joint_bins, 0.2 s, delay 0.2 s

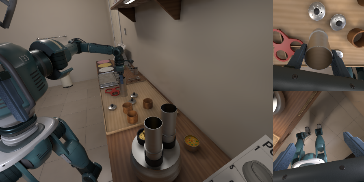R joints 129 47 -96 109 -57 103 -116, 369 -188 1244, 0 0 -100, 0 -100 0, 110. L joints 86 117 -95 114 88 -82 19, 219 551 989, -1 0 -100, 38 -93 -1, 53. Torso joints 461. Base. Camera 613 -223 1364, -31 82 -48, 95 31 -8

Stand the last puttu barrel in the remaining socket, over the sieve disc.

128 128 128 128 128 128 128 255 135 108 134 139 131 116 159 101 127 128 128 128
